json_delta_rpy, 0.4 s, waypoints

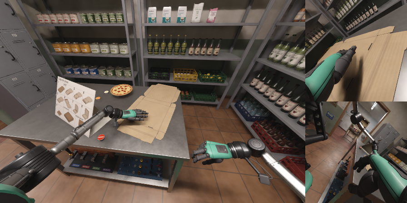R 338 -183 900, -1 44 -90, 0 90 44, 42, tips 15 18 124, 24 75 125, 6 75 126, -10 40 66, -21 39 60. L 568 191 852, 13 -21 -97, -53 81 -24, 27, tips 55 -104 75, 26 -138 103, 4 -153 102, -17 -145 97, -40 -123 85. Base. Head 7 35. Camera 103 11 1417, 79 10 -61, 12 -99 0

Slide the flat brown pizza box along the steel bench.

{"right": {"thumb": {"thumb_x": -0.1, "thumb_y": 0.0, "thumb_z": 0.0}, "index": {"index_x": -0.1, "index_y": -0.6, "index_z": -0.2}, "middle": {"middle_x": 0.0, "middle_y": -0.1, "middle_z": 0.0}, "ring": {"ring_x": -0.1, "ring_y": 0.1, "ring_z": -0.8}, "little": {"little_x": 0.3, "little_y": -0.4, "little_z": -0.3}}, "left": {"position": {"x": -14.5, "y": -9.0, "z": -47.6}, "rotation": {"roll": 0.1, "pitch": 0.0, "yaw": 1.0}, "grip": 0.30, "thumb": {"thumb_x": 0.1, "thumb_y": 0.0, "thumb_z": 0.0}, "index": {"index_x": 0.1, "index_y": -4.6, "index_z": -6.7}, "middle": {"middle_x": 0.1, "middle_y": 0.1, "middle_z": 0.0}, "ring": {"ring_x": 0.1, "ring_y": -0.2, "ring_z": -0.2}, "little": {"little_x": 0.1, "little_y": 0.5, "little_z": 0.3}}, "base": {"forward": 0.1, "left": 0.0, "turn_left": 0.0}}
